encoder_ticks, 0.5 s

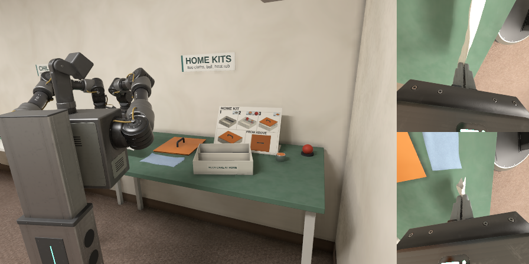R joints 119 -10 -119 66 -71 40 86, 573 9 194, -1 0 -100, -98 20 1, 2. L joints 120 14 -124 76 -72 35 -133, 610 193 193, 0 0 -100, -98 20 0, 2. Torso joints 649. Base. Camera -789 -627 594, 95 15 -29, 14 -99 -5
3404,1939,695,2797,1243,2505,3030,2,3415,2203,633,2910,1233,2446,539,2,649,0,0,2048

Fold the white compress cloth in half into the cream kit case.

3447,2030,630,2885,1304,2522,2760,0,3448,2182,717,3071,1244,2421,998,0,649,0,0,2048
